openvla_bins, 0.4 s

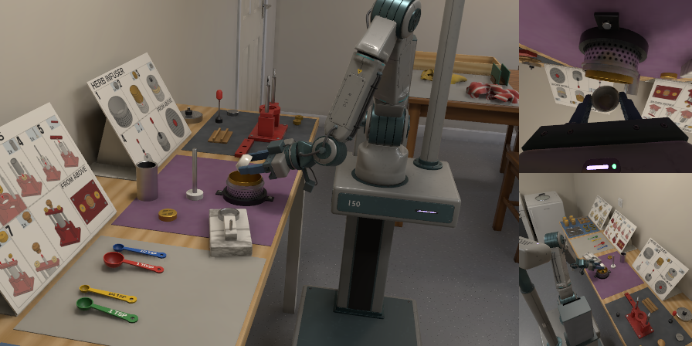R -29 -24 1481, -87 12 47, -33 57 -76, 50. Base. Camera 651, 4 -92 -39

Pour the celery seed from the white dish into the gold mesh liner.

128 128 128 128 128 128 94 128 128 128
